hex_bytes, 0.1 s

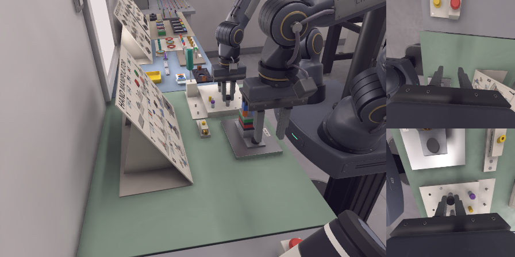R 104 482 905, 0 100 0, -99 0 -15, 18. L 141 339 472, 0 100 0, -99 0 -15, 36. Base. Camera 1323, -2 56 83, 100 4 0

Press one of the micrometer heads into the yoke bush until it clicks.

800800800800800800FFF800800800800800800ABA800800800
